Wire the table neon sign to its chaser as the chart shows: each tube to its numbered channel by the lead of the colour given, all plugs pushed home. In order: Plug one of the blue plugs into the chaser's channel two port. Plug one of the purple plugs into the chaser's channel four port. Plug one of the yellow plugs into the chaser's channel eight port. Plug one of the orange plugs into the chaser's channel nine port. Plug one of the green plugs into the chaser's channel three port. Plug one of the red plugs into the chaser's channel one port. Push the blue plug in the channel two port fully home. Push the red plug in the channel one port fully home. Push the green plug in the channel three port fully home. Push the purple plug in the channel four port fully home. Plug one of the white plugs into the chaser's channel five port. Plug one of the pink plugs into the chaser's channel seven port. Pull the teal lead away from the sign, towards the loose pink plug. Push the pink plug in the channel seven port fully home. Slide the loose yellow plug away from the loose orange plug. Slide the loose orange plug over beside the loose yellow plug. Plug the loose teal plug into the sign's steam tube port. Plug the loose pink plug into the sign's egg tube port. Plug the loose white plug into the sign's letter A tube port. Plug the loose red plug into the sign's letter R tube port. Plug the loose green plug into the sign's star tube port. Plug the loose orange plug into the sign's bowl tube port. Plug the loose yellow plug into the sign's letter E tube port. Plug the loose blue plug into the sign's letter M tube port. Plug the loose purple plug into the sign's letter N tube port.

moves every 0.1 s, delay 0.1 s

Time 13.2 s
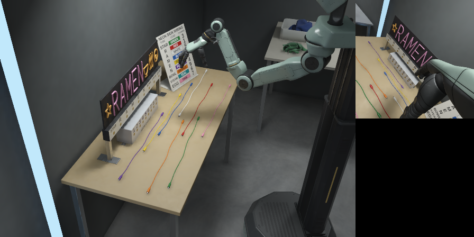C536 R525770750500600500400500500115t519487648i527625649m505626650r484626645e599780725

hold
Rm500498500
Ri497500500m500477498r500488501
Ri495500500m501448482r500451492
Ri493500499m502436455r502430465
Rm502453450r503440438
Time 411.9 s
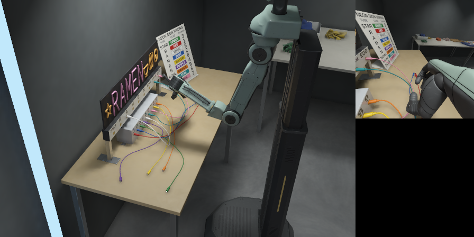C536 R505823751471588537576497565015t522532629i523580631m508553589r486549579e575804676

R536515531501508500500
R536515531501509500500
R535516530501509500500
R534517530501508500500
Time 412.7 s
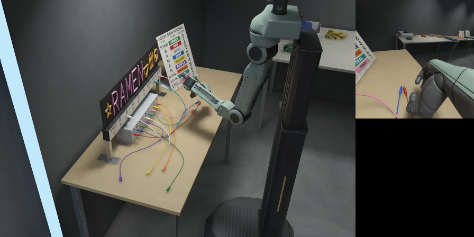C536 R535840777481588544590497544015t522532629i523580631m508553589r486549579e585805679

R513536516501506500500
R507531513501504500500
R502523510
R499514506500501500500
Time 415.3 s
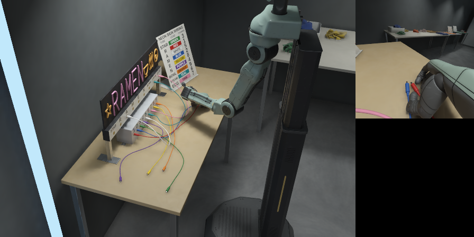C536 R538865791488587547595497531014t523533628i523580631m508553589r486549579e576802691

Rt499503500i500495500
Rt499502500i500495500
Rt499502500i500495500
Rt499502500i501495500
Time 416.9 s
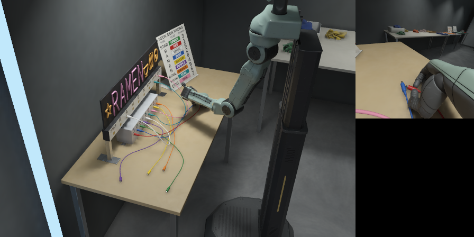C536 R538865791488587547595497531000t523541628i525565630m508553581r486549572e576801691

R501494494t501506498i501495497m500500497r500501497
R501489488501501499500t501503499i501497498m500501497
R502486478501502498500m500501499r500501498
R502487466501503497500r500501500
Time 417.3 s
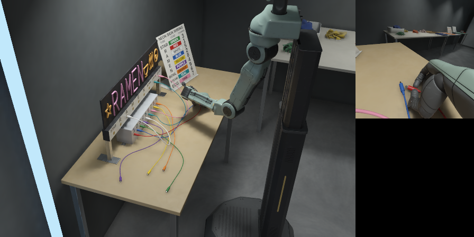C536 R538863788489587547595496530000t522541628i525565631m508553577r486550569e577802689

R503488458502504496500t501504499i501496498
R504490452502504495500t501505498i501495497r500501500
R504491448502504495500m500500499
R503492448502503496500t501506497i501494496r500500499
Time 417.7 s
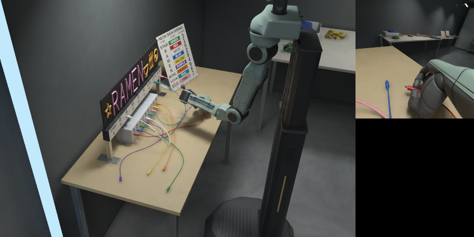C536 R540857771496586550596490525000t522541628i526565631m508554577r486551569e582805679

R499493448503500498500t501507497i501493496
R494496448504496501500
R491498450506492504500
R488499452507489505500
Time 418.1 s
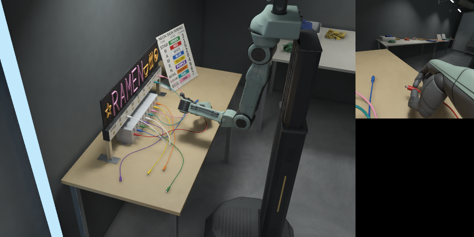C536 R540854748498583555596486525000t522541628i526565631m508554576r486551568e591807670

R486500454507488506500
R485500455507488507500
R485501456507487507500
R485501457507487506500
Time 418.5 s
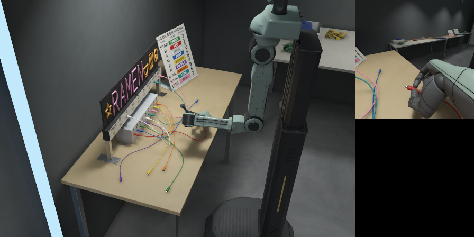C536 R533853727481575563591490539000t522541628i526565631m508554576r486551568e603807666

R485501457507487506500
R484499456504487505500
R482498456501486503500
R480496457497485501500
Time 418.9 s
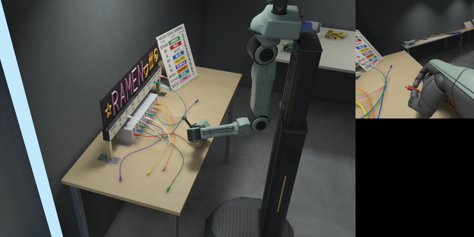C536 R526852708462566565583493556000t522541628i526565631m508554576r486551568e607807668

R480494459494484498500
R479492460492484496500
R479491461490484495500
R479491461490484494500
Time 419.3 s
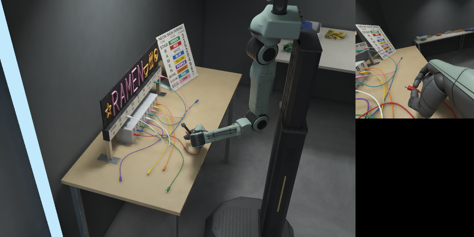C536 R517850689450571550568496573000t522541628i526565631m508554576r486551568e606807669

R478492462490484495500
R477492463490484495500
R477491465491485495500
R473488472493488495500
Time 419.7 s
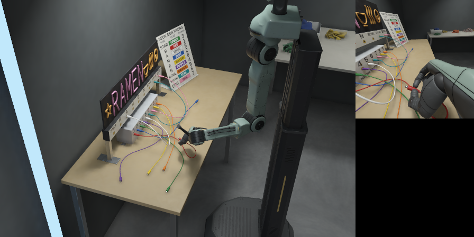C536 R508846671448581527549502587000t522541628i526565631m508554576r486551568e601807667

R467485482495491496500t501505498i500495497
R460483494498494496500t502503499i500497498
R456481504500497497500m500500501r500500501
R454479509501500498500m500499502
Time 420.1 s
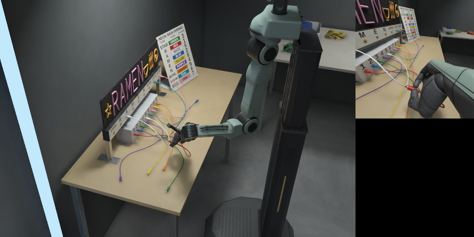C536 R494840662451586514536505593000t522541628i525565631m508554576r486551568e590807662

R453478511502501498500t501504498
R452477512502501498500i501496498m499500500
R452478511502500498500t501505498i501495498m500501499r500500499
R453478511502500498500t501506497i501494497
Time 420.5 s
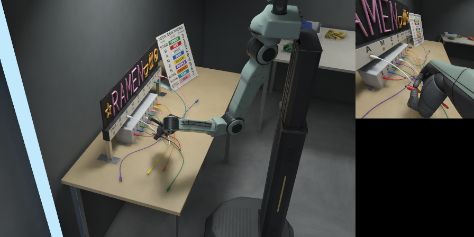C536 R473831667455588516537502593000t523541628i525565631m508553578r486552568e570802656

R453478512502501498500t501507497m500500499
R456483511502501498500
R461491510502500499500t500508497i501492496
R469500508501500500500t501508497
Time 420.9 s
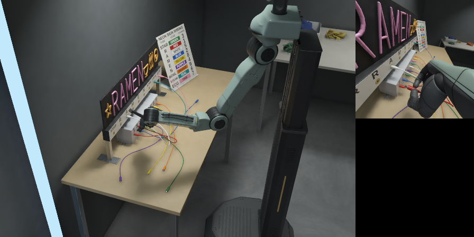C536 R452822672459589519538498593000t523541628i525565631m508554576r486551568e549793653

R477507507
R485509505500500500500
R492508503
R496505501i501493496
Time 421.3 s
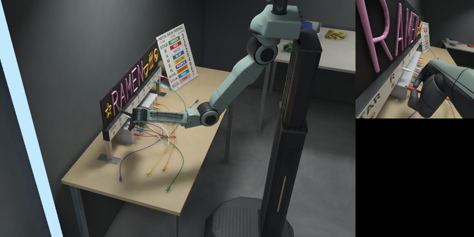C536 R441824675460589520538496592000t523541629i525565631m508554576r486551568e539787653

Rt501506498i501495498m500500499
Rt501504498i501496498m501500500
Rm500500501r500500501
Rm500500502r500499502
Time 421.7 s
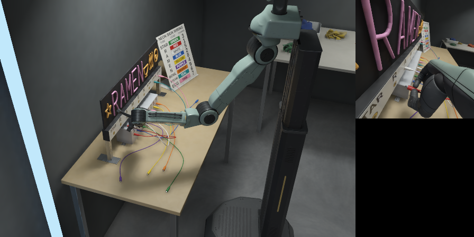C536 R440825675459589520538496592000t523541629i525565631m508554576r486551568e539786653

Rt500504498m500500502
hold
R499500501
R496500502500499500500
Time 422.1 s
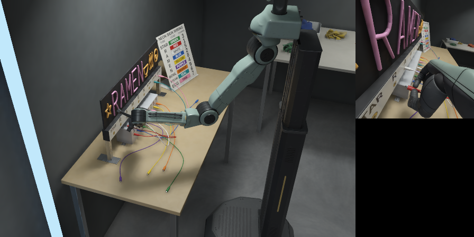C536 R440825675459589520538496592000t523541629i525565631m508554578r486551569e539786653

R492500503500498499500
R488500505500497499500
R487500505499497499500
R489500504499498499500
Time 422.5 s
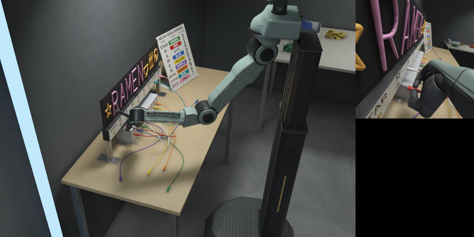C536 R437825677460589519535496593000t523541629i525565631m508554578r486550569e537785653

R492499503
R494499502500499500500
R496499501
R498500501
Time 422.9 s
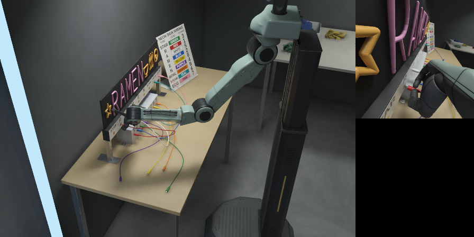C536 R433825678460590518533496594000t523541629i525565631m508554578r486550569e533782654

R498500501
hold
hold
Rt501506498i501495497
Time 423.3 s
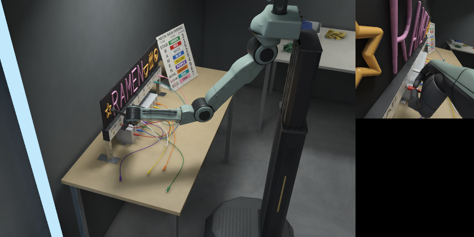C536 R432825678460590517533496594000t523541629i525565631m508554578r486550569e533782654

Ri501494497m500500499r500501499
Rt501507497i501494496
Ri501493496m500500498r500501498
Rt502508496
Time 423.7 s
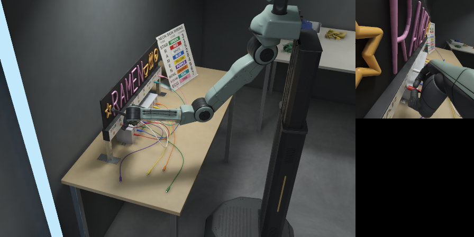C536 R432825678460590517533496594000t522541629i525565631m508554577r486551569e533782654

Ri502492495
hold
Rt502513494i502488493m500500501r500500501
Rt503519490i503482488
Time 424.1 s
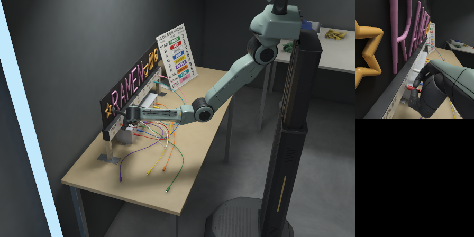C536 R432825678460590517533496594000t523541629i525565631m508554576r486552567e533782654

R498499500t503518491i504483489
R497499499t503520490i504481488m500500499r500500499
R496499500t503521489i504480487
R495499501
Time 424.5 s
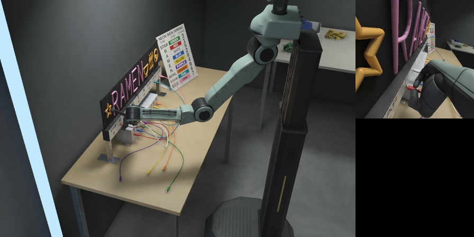C536 R432825678460590518533496594000t523542629i525565632m508554577r486552568e533781654

R493499501
R492499501
R491499502
R490499502
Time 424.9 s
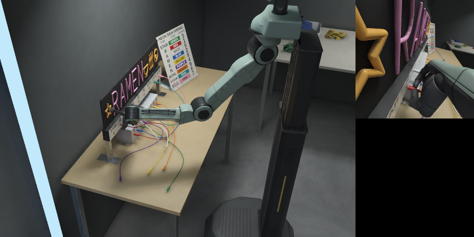C536 R431825678460590518533496594000t521543629i525566632m508554576r486552567e531780654

R491499502
R493500501
R496500500
R498500499
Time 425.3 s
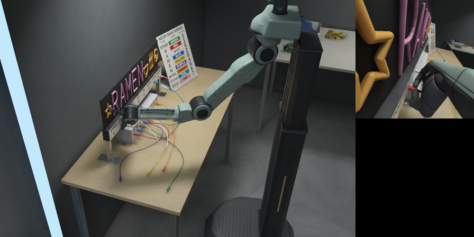C536 R430825679460590518533496594000t520543629i525566632m508554576r486552567e530779654

R499500499
hold
hold
Rt503510495i502489493
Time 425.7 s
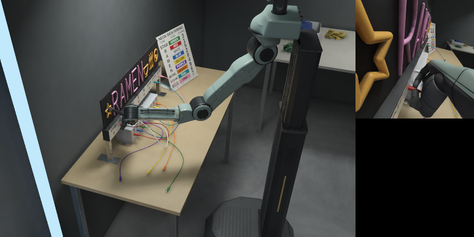C536 R430825679460590518533496594000t521543629i525566632m508554576r486552567e531779654

R499500500t499500500i500499500
Rt500499500i500501500
hold
Rt501499500i500501500
Rt500498500i499501500
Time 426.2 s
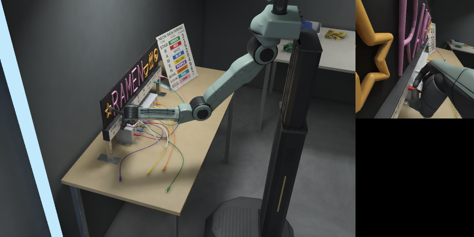C536 R429825679460590517533496594000t520542629i525567632m508554576r486552567e530779654

Rt500494500i499506500m500500501r500500501
Rt500492500i498512498m500499506r500498506
Rt501495500i499509498m500498509r500497508
Rt501499500i499504499m500498509r500497508
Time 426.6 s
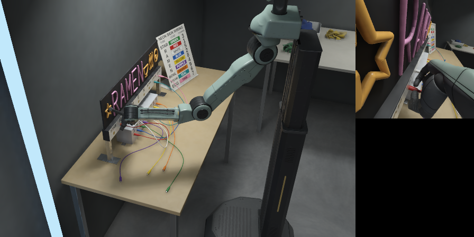C536 R429825679460590517533496594008t520536629i524573632m508553577r486551569e530779654

R501500500t501502500i500499500m499500507r500499506
Rt501502500m499501505r500500504
R501499500r500500503
R501497500
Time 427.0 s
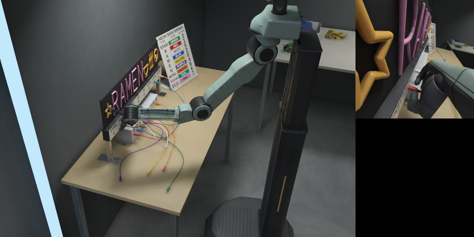C536 R430825679460590517533496594009t522536629i523577631m508552588r486548578e531780654

R501494500
R502491500
R506488498
R511487495500499500500
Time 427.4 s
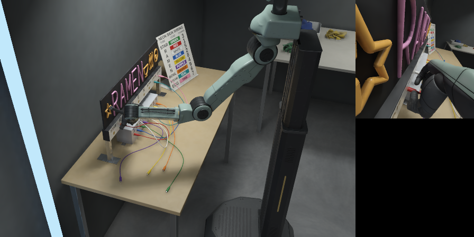C536 R430822679460590517533496594009t522537629i524577631m508552589r486548580e531780654

R517488490500496500500
R523490483500493500500
R527494477500489501500
R528498473500486501500
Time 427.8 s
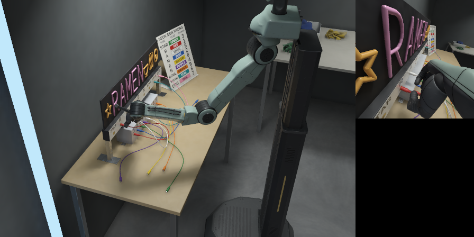C536 R437817674459590515527497596009t522537629i524577631m508552589r486548580e539786653

R527501471501485500500
R526502470501484500500
R526504470500483501500
R526505470499483501500
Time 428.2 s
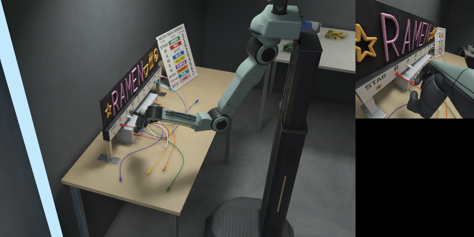C536 R450817661456590506505496600009t522537629i524577631m508552589r486548580e555796652

R526509471500483501500
R525514472500483501500
R524518472499483500500
R523520473499483500500
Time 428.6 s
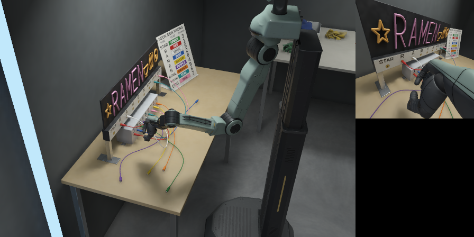C536 R461821648454589494479496598009t522537629i524577631m508552589r486548580e572803654

R523521474499483501500
R523521474499483501500
R523521474499483501500
R523522474499483501500
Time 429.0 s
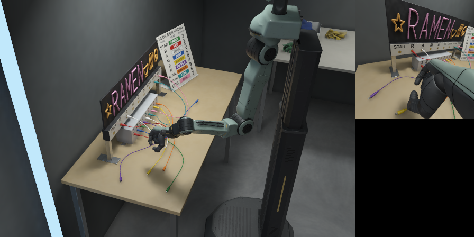C536 R472830635457588482454496589009t522537629i524577631m508552589r486548580e586806659

R523522474499483500500
R522522473499483500500
R522522474499483501500
R522522474498483501500
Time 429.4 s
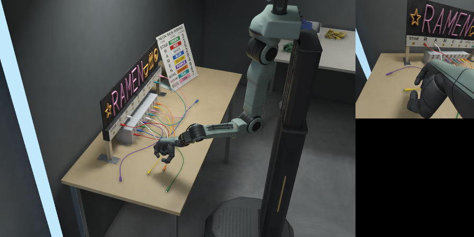C536 R482839623463588471433496574009t522537629i524577631m508552589r486548580e598807665

R521522475498484500500
R518522476499485500500
R513522478499488500500
R508522483499492500500
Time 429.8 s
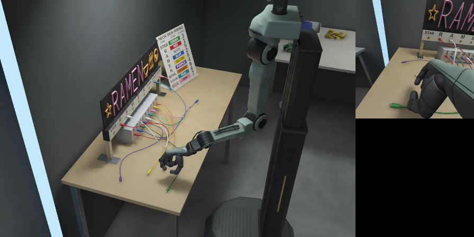C536 R491849611470587462417496556009t522537629i524577631m508552589r486548580e605807670

R503518488499495500500
R500512494
R499506497
hold
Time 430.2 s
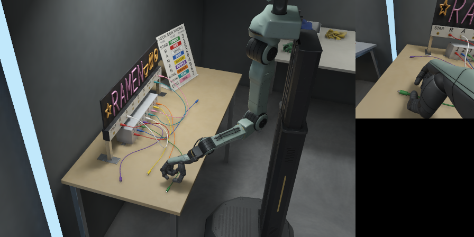C536 R494857605473587459413496548009t522537629i524577631m508552589r486548580e605807671

hold
hold
R499502498
R497504496
R496507492
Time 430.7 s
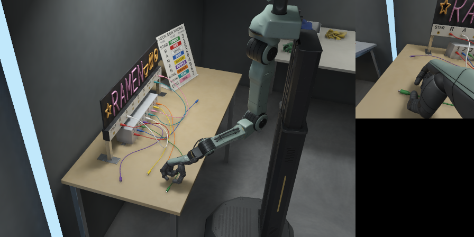C536 R493858605473587459413496549009t522537629i524577631m508552589r486548580e604807670

R495509489
R495510490
R496511493
R498510496
